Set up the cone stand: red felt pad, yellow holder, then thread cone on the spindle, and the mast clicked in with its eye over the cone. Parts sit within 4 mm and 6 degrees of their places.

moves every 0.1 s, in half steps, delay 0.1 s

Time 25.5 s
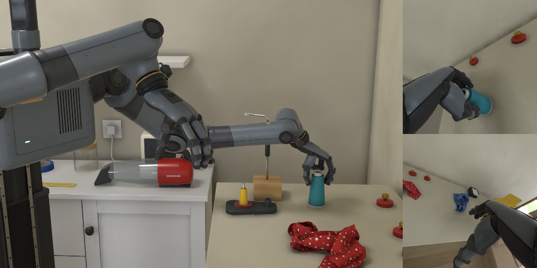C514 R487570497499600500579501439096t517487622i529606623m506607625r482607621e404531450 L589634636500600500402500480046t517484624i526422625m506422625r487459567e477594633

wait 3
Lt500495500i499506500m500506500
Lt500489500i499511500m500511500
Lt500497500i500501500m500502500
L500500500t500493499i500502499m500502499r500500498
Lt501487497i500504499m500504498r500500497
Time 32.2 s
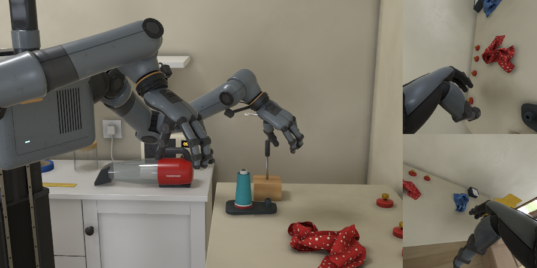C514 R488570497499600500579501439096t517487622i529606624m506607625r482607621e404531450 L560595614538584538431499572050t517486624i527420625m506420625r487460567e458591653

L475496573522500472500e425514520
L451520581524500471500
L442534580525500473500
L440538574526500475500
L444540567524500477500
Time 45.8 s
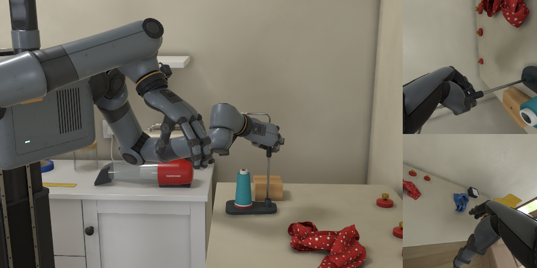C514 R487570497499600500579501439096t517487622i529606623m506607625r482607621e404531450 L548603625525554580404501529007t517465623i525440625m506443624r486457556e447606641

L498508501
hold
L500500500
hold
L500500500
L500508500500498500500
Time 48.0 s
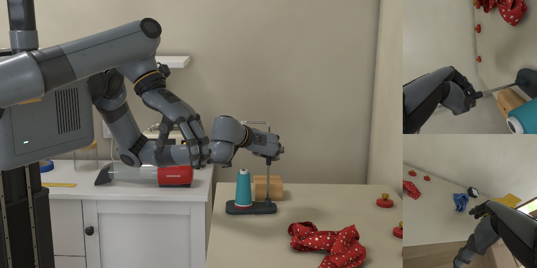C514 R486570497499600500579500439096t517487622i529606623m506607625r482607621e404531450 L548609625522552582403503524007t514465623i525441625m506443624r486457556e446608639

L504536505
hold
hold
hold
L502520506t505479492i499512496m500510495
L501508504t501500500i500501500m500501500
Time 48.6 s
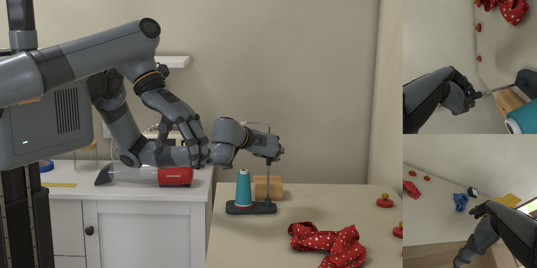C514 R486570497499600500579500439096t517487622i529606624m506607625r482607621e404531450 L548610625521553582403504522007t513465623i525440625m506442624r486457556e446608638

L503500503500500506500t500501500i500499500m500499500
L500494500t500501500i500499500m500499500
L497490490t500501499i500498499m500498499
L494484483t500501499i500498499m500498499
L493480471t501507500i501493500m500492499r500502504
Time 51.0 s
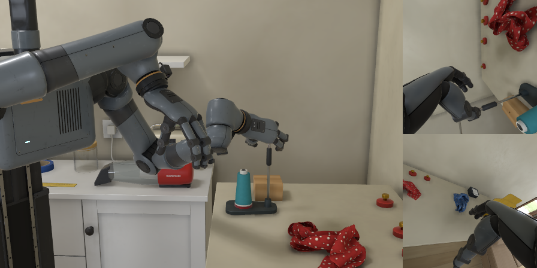C514 R487570497499600500579501439096t517487622i529606624m506607625r482607621e404531450 L543594603519554582402501522050t517486624i527420625m506420624r487460567e460609625

done
